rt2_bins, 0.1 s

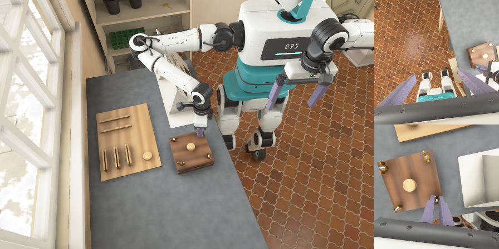R 279 -337 887, 0 0 -100, -99 16 0, 13. L 368 -56 1165, 0 0 -100, 0 -100 0, 128. Base. Camera 832 -431 1769, -56 4 -83, 8 100 -1

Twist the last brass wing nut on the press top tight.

0 128 129 128 128 128 118 255 128 128 128 128 128 128 0 128 128 128
